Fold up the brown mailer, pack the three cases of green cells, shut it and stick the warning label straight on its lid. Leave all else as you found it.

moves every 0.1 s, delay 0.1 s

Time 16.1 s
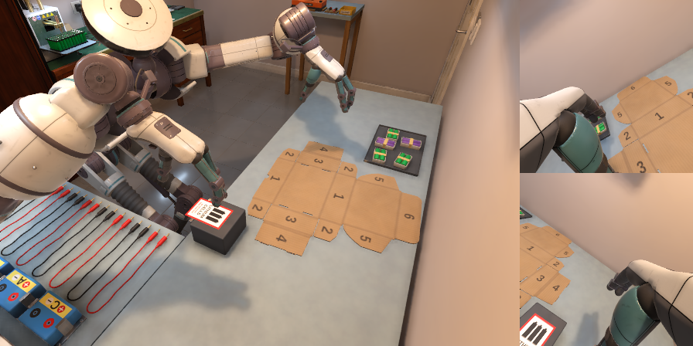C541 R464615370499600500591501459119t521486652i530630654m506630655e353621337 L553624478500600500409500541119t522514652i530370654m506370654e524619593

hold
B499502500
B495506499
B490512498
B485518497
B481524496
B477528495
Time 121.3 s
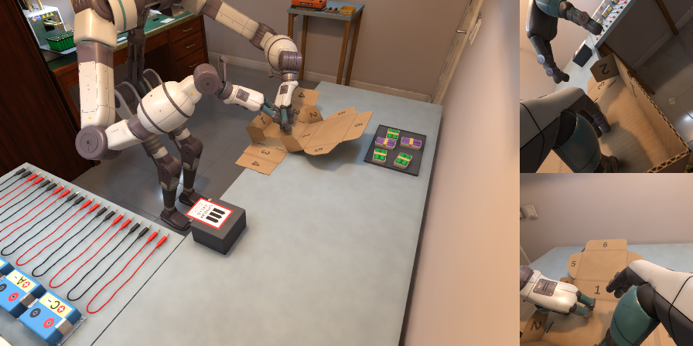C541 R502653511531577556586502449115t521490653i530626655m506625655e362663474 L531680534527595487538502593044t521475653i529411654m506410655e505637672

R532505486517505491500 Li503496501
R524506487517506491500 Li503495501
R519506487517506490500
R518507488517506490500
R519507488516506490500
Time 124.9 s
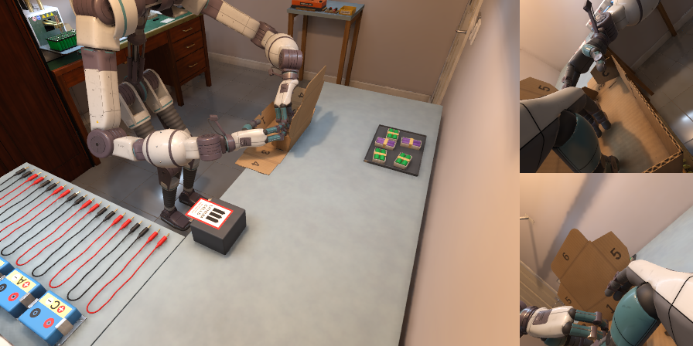C541 R508666506553513584585489448082t522508653i530609655m507612654e350681503 L531675535526596488538501592048t521475653i532402656m506410655e507633673

Rt499510500i500489500m499488500 L498455522500498509500i498507499
R502502501t499510500i500489500m499488500 L499455528499497511500
R503502500t499508500i500489500m499488500 L501461534497497511500
R503502500501500500500t499508500i500489500m499488500 L504471540496498510500
R502502500t499509500i500489500m499488500 L509483548495498509500
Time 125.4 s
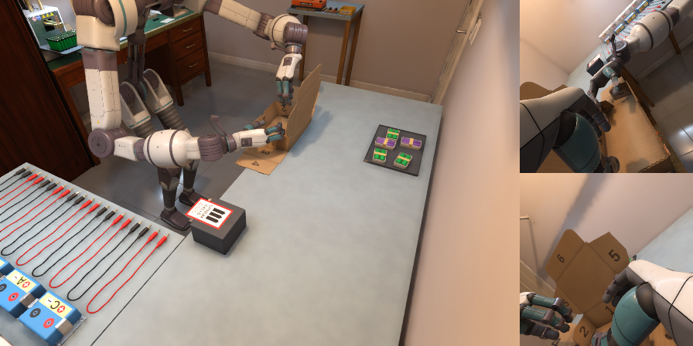C541 R509666506553513584585489448051t522522653i530592655m507596655e351681504 L530653548513598486534509594045t521475653i530409655m506410655e508624686

Rt500509500i500489500m499488500 L513491553493497507500e480486553
R502502500500500500500t500510500i500489500m499487500 L514495556492497506500
R502502500t500511500i500494500m499487500 L514497557492497506500
R502503500500500499500t500503499i500496499m500498499 L514504555491497506500
R502503499t500513497i500489497m500495498 L515512552489497506500
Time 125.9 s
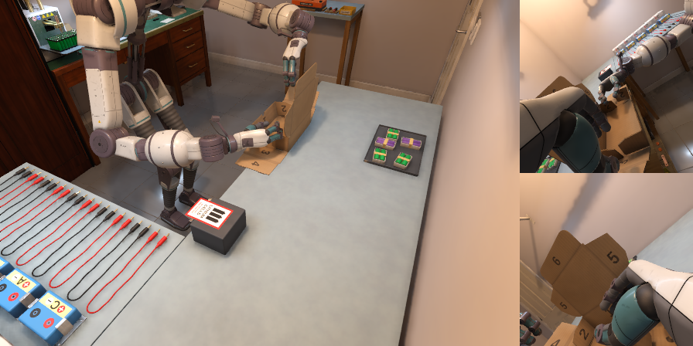C541 R510666506553513584585488448022t522536654i530577655m506580655e352681504 L536648574503596473528525593045t521475653i530409655m506410655e495618713

R503503499t501521493i500484495m500492497 L515521549486497507500
R503502499500500500500t501524492i500484495m500490497 L515528547485496507500e466502534
R503503499500500499500t501515495i500492497 L513534542484496507500
R502503499500500499500t500506498i500497499 L510537535484497506500
R502503499500500498500t500503499i499499499m500499500 L505543520484498506500
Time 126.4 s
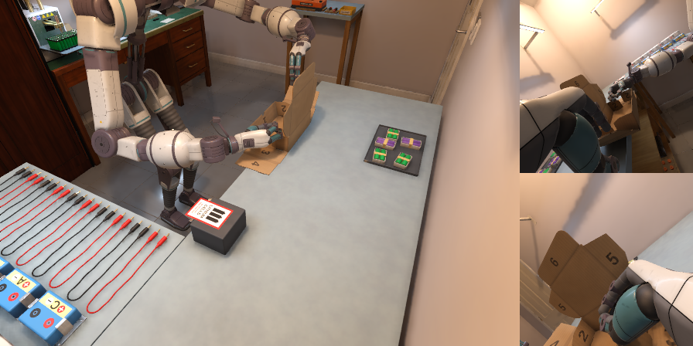C541 R511667505553512584585486449000t523552649i530566652m506572652e354682505 L542659597495586449519551584045t521475653i530409655m506410655e479621728

R503503499499500498500t500500501i499501500m500500501 L501547505485499506500e479545486
R503503499499500498500t500497502i500502501m499501502 L497548495486500506500e483548478
R503503499499500498500t499495502i500503501m499501501 L496544491487501505500e485545474
R503504499500500498500t499495502i500504501m499501501 L493532483490502503500e491535476
R503505499499500498500t499495501i500504501 L491515476495502501500
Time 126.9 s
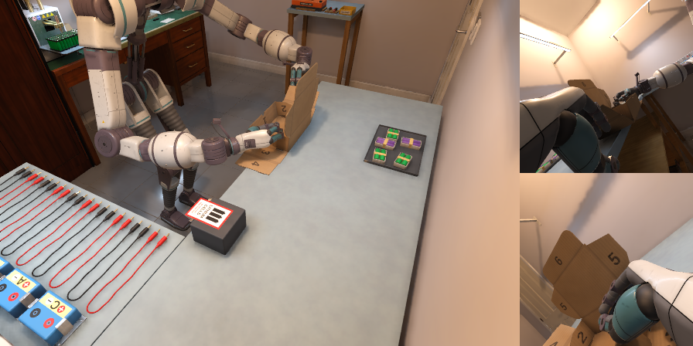C541 R512667505553512584584481449001t523549651i530569653m506572653e356683507 L542680597487569429513572568045t521475653i530409655m506410655e470643718

R503506498499500498500t499495501i500503501m500502501 L492497475504501498500
R503506498499500497500t499495501i500502501 L494483479511499495500
Rt498495501i500502501 L496474484515498492500
R501506500501500499500 L496473485517498490500
R500506500t498496501m499501500 L498473484516498489500
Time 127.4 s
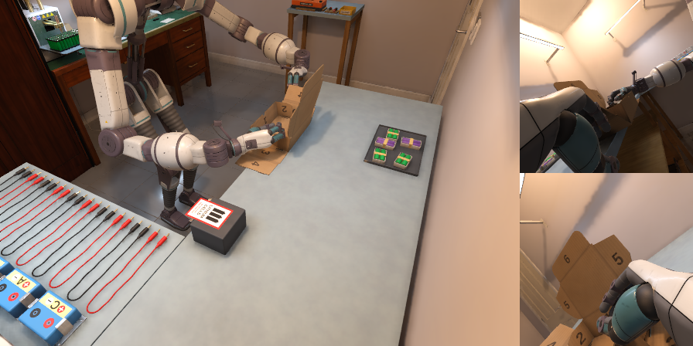C541 R513667505554513583583476450008t524545652i530574654m507574654e358683509 L538675587493578438518562576045t521475653i530409655m506410655e477634721

R499507500501500500500 L499475482516499489500e526462505
R498507501t497495501 L500478481515500488500e526468498
R498507501501500499500i500501500 L501480480513501487500e525476492
R498508502 L501483478512502486500
L502484478512503486500
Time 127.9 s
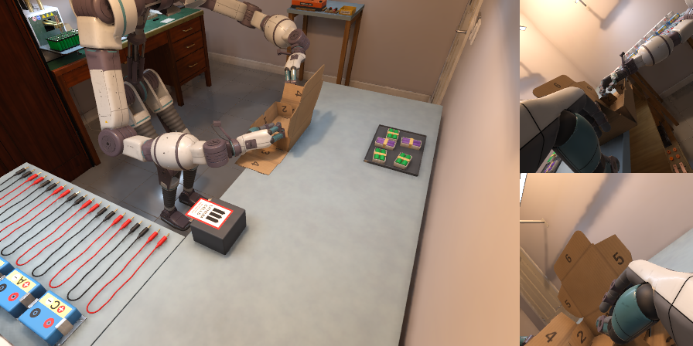C541 R513667505553513584583475451008t525546652i530574654m506575654e358684509 L538665578511591461528535589045t521475653i530409655m506410655e490621719

R498508503 L502486479511503485500
R498509502 L501490480510503484500m500499499
R497509503502501501500 L501492481509503483500
R497508503503501502500 L501493482508504484500
R498508503503501502500 L501496487505503489500m499499500
